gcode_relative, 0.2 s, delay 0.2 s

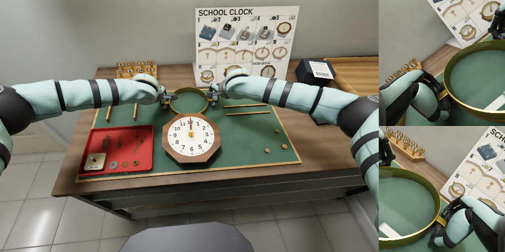R 622 -141 23, 1 21 -98, 100 1 1, 11, tips 15 22 90, 15 56 92, 6 37 62. L 620 40 22, 1 -20 -98, -100 -1 -1, 10, tips 14 -23 91, 15 -55 91, 5 -37 62. Base. Head -5 46. Camera 149 -7 520, 58 -6 -81, -8 -100 1

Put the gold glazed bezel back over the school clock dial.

T1 G91 G1 X0.0 Y0.0 Z0.0 A0.0 B0.0 C0.0 S4.8
T1 M100 (thumb) 0.0 1.2 0.1
T1 M100 (index) 0.0 -2.7 0.0
T2 G91 G1 X0.0 Y0.0 Z0.0 A0.0 B0.0 C0.0 S7.7
T2 M100 (thumb) -0.7 3.5 0.1
T2 M100 (index) 0.7 2.6 0.1
